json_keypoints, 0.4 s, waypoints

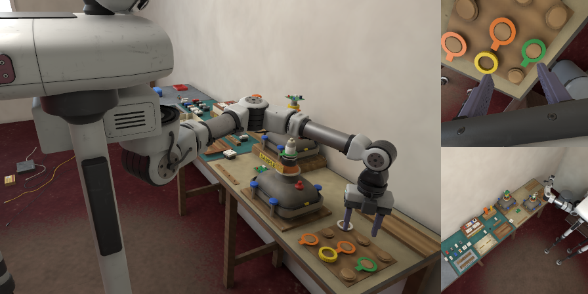R 749 -195 907, -2 0 -100, 71 -71 -1, 62. Base. Camera 92 -627 1470, 41 80 -43, 89 -45 2
{"arm": {"points": [751.3, -194.5, 1026.6, 720.5, -166.0, 906.9, 778.4, -224.1, 906.3]}, "base": [0.0, 0.0, 0.000]}

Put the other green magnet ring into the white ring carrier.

{"arm": {"points": [774.2, -227.3, 961.6, 744.1, -199.2, 841.6, 802.1, -257.4, 841.6]}, "base": [0.0, 0.1, 0.000]}
